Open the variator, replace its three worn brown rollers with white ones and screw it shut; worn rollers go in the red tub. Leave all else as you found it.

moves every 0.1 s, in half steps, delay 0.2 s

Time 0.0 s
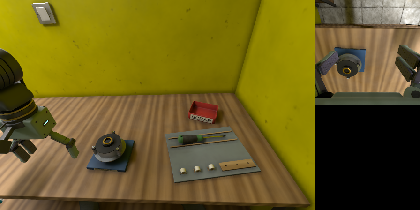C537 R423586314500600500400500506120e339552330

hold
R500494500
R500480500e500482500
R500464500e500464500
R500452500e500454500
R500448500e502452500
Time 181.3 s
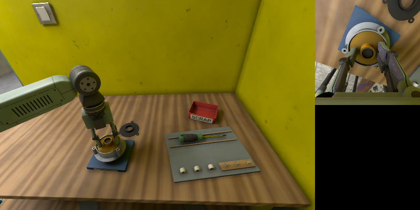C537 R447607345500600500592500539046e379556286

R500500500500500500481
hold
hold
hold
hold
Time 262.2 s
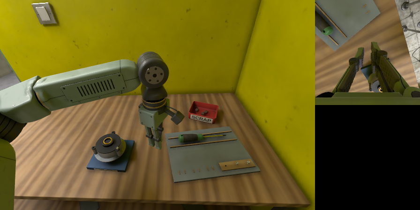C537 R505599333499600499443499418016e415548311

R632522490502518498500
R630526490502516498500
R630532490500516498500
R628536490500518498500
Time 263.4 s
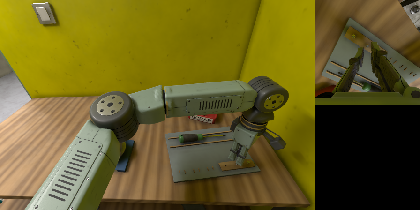C537 R562616328500600500423500436016e472558318

hold
hold
R500514500
R500524500
R500524500
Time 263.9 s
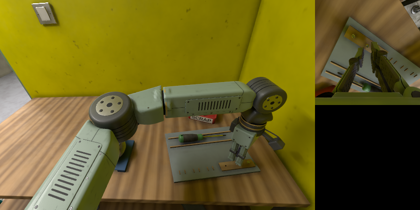C537 R561617328500600500423500436016e471559318

R500518500
R500510500
hold
hold
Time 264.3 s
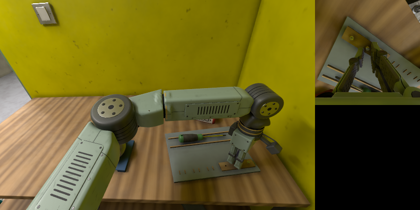C537 R561621328500600500423500436016e471561319

R500500500500500500484
hold
hold
hold
hold
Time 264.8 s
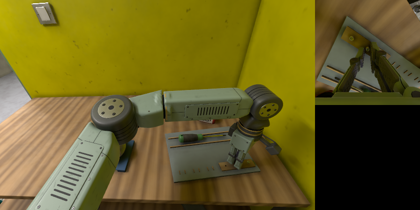C537 R562621328500600500423500436009e471561319

hold
hold
hold
hold
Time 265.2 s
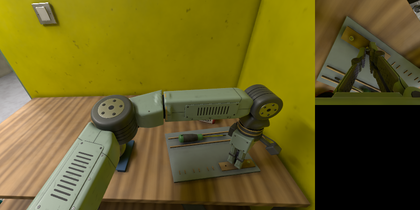C537 R562621328500600500423500436008e471561319

hold
R500484500
R496468501
R476456505500498500500
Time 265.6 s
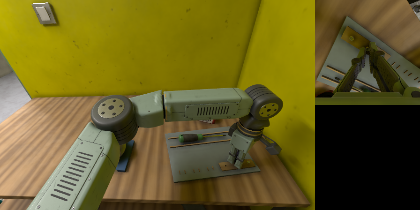C537 R561621328500600500423500436007e471560319

R451452513500492500500
R418454523500486500500
R389456529498482500500
R375460531498480502500
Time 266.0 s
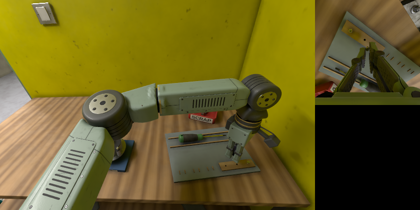C537 R554611330501600500426501433007e461555319

R371462534498478502500
R371468534498478502500
R367472534498478502500
R367476534500478502500
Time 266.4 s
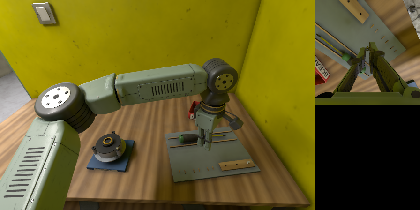C537 R528603337500600500437500422007e436550318

R367480534500478500500
R367484534498478500500
R365488535498478502500
R366492537500478502500
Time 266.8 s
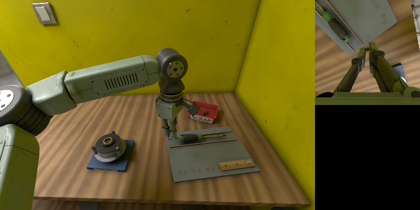C537 R499598345501600500451501413007e413548310

R369496534500478502500
R369500534500478502500
R373506534500478500500
R389508529500480500500
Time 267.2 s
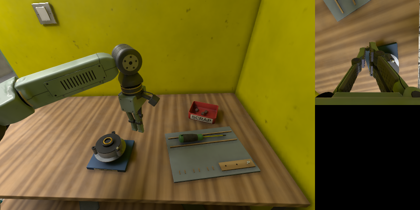C537 R470596352500600500466500406007e395550300

R412510522500486502500
R448518515500492502500
R481524507
R498518500
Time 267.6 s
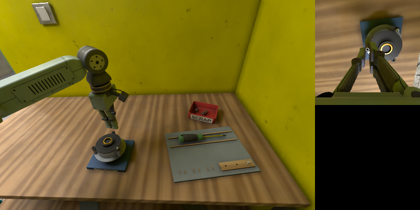C537 R448598358500600500478500402007e387552293

hold
hold
hold
R500502500
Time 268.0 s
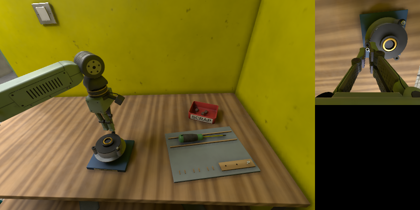C537 R447601358500600500478500402007e386553293

R500506500
R500510500
R500510500
R500510500
R500512500
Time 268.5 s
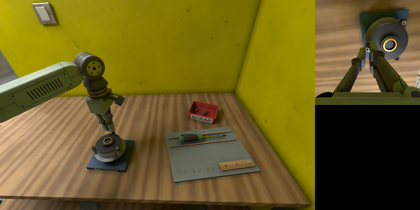C537 R447603358500600500478500402007e386554293

R500512500
R500512500
R500508500
hold
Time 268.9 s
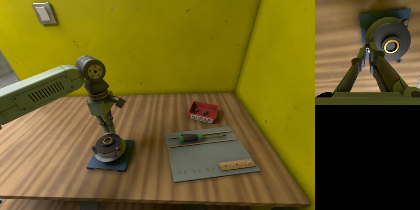C537 R447605358500600500479500402007e386555293

R500500500
hold
hold
hold
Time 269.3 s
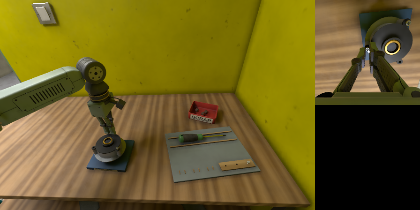C537 R447606358500600500479500402007e386555293

hold
hold
R500500500500500500510
R500500498500500500508
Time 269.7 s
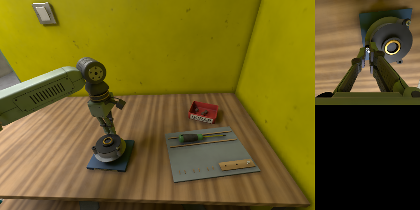C537 R447606358500600500478500402007e386555293

hold
hold
hold
hold
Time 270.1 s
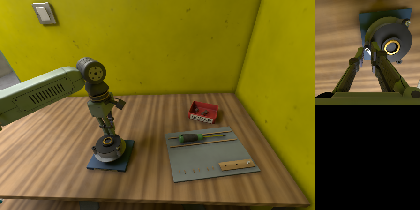C537 R447606358500600500478500402016e385555293

R502480500
R508460499
R539462491500510500500
R574474484500520500500
R604486478500528500500
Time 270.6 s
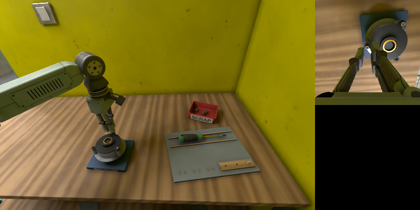C537 R453599357500600500474500404016e388552294

R619492473500532500500
R625496471500534500500
R623498473500534500500
R625502473500534498500
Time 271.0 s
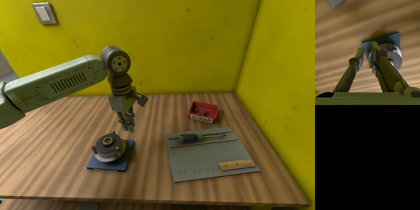C537 R475597352500600500454500411016e400550304

R623506473500534498500
R625510471500534500500
R627512470500534500500
R623514473500534498500
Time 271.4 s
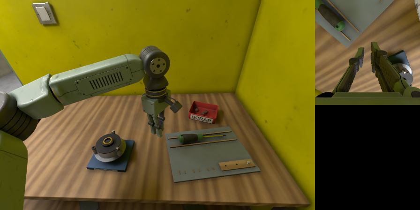C537 R506599345499600500431499428016e419550314

R623516473500534498500
R621520473500534500500
R625522471502534498500
R625526471502534498500
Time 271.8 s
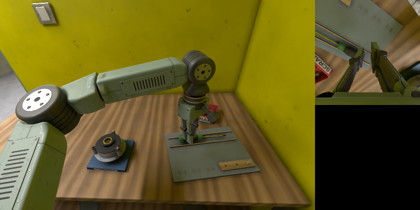C537 R533602339499600499415499448016e442552319

R623528473500534498500
R620530475500532498500
R614532476502530498500
R596530479502526498500
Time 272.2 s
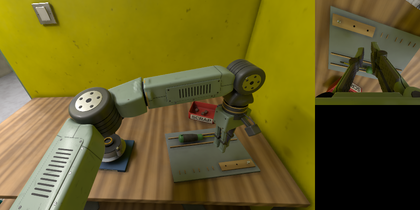C537 R556608333499600499405499468016e468557319

R576528483502522498500
R541526492
R512524500
R500516502
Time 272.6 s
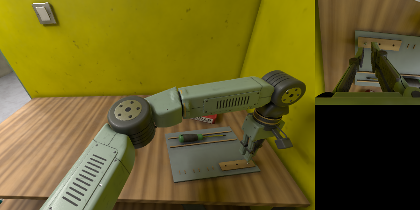C537 R572615329499600500402499483016e484561315

R500506500500500500500
hold
hold
R498510502
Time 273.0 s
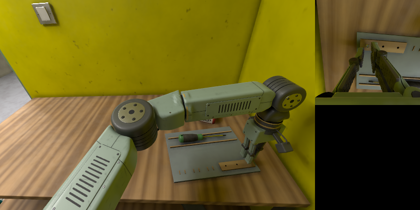C537 R573616329500600500402500483016e484562315

R498520502
R498524502
R498520502
R500512500
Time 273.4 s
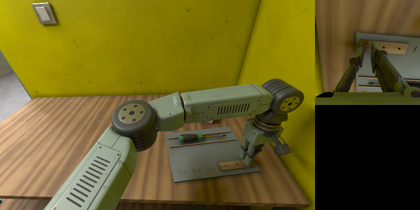C537 R572619329500600500402500483016e483563315

R500504500
hold
hold
R500500500500500498485
hold
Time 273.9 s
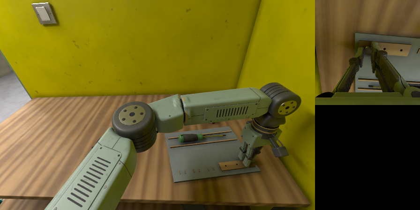C537 R572621330500600500402500483016e483564315

hold
hold
hold
hold
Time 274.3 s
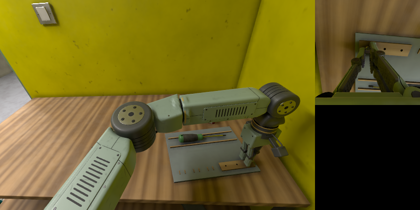C537 R572621330501600500402500483008e483564316

hold
hold
hold
hold
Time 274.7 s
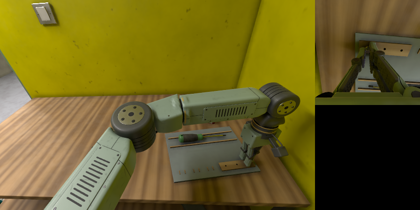C537 R572621329500600500402500483008e483564316

R500484500
R496468501
R480458501500498500500
R458456504500496500500
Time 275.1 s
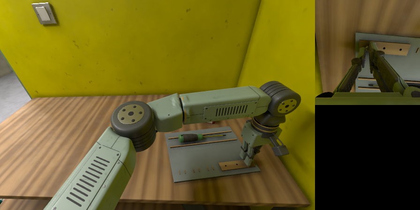C537 R572618329501600500402500483008e482562315

R424456506500490500500
R394460509500486502500
R378464511498486502500
R374468509498486500500
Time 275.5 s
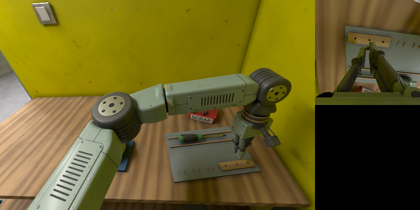C537 R553607331501600501403501475008e467557319

R374472509498484500500
R370474510498484502500
R368476510498484502500
R370480510498484502500
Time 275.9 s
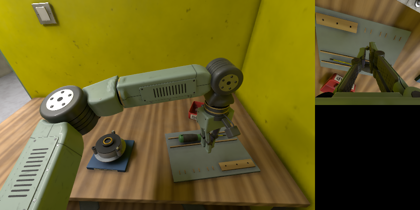C537 R526601333501600501407501464008e440553319

R368484512498484502500
R368486512498484502500
R370488510498484500500
R368488510498482500500
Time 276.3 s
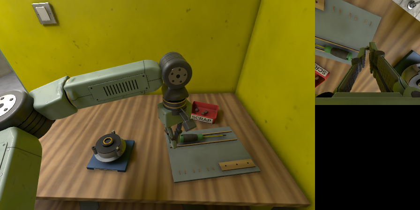C537 R498598336501600501412501453008e415552312

R372492512498484502500
R372496512498484502500
R370498512498484500500e415502427
R368500510500484500500e424484416
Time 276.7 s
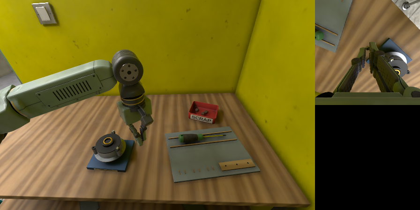C537 R473596338501600500417501444008e393554299

R370504510500484502500e432488417
R376506509500484502500
R394508511500486502500
R416510508500490502500
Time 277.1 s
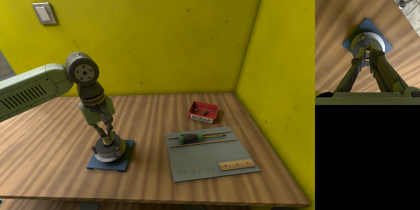C537 R442597340501600500426501433008e377553282

R454516504
R482522502500498500500
R500518502
hold
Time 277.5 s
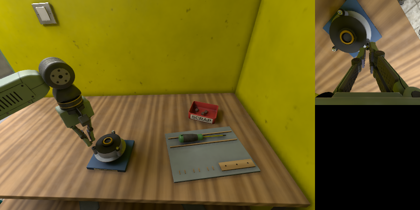C537 R433600341500600500428501431008e373556276

hold
hold
R500502500
R498504500
R498508500
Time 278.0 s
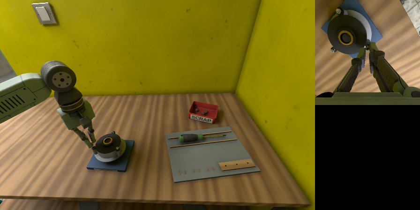C537 R434601341500600500428501431008e373557276

R498510500
R500512500
R500512500
R500510500
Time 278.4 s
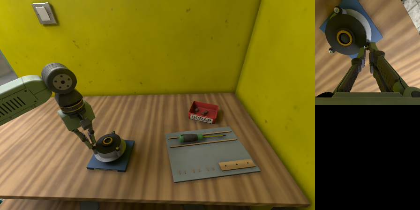C537 R433604341501600500428501431008e372558276

R500510500
R500508500
R500504500
hold
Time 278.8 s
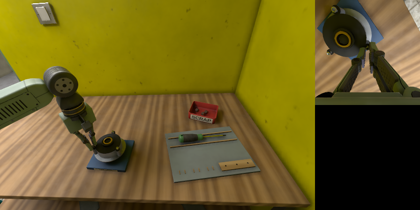C537 R433606341500600500428500431008e372559276

hold
R500500500500500500510
R500500500500500502508
hold
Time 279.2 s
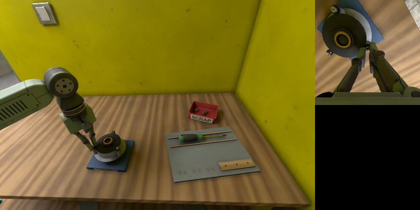C537 R433606341500600500428501431009e372559276

hold
hold
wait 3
R502478500500498500538
R506458501500492500500
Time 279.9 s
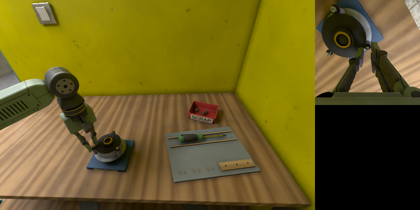C537 R433606341500600500428500431016e372559276

R527462504500466500500
R550476509498438500500
R564488511498420500500
R572492512500410500500
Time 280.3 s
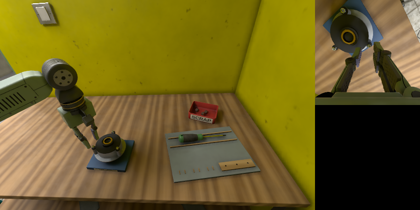C537 R439598342500600500447500415040e376552279

R574496512502406500500
R573496514502406498500e540484541
R572498512502406498500e542490543
R570500513500408500500e543502547
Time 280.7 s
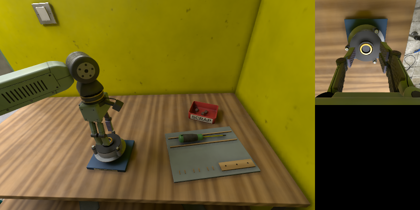C537 R453597344499600500504500400054e385545288

R572500512500406500500e547500546
R572502512500406500500e548502544
R572502512502406500500e550500542
R572502512502408500500e552498537
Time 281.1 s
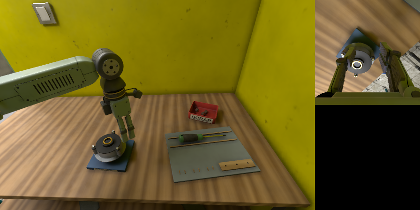C537 R469597347500600499568500427054e396544298

R575504514502406500500e554506539
R572506512500406500500e557500534
R570504513500408498500e555504533
R572504512502406498500e557508533
